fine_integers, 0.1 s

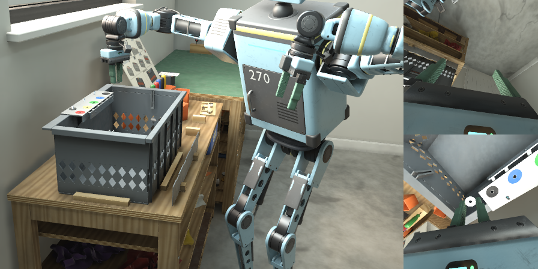R 427 -501 285, -2 1 -100, 98 20 -1, 23. L 368 249 383, 16 -13 -98, 62 78 0, 110. Base. Camera 1344 902 703, -66 -66 -36, -72 69 5
42704,-50132,28521,-19711,-24257,93,2322,36758,24900,38259,9716,27792,-973,11000,0,0,0

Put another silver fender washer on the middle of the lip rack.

49281,-48445,29021,-19134,-24849,-4,1231,36733,24905,38259,9717,27789,-989,11000,22,13,0
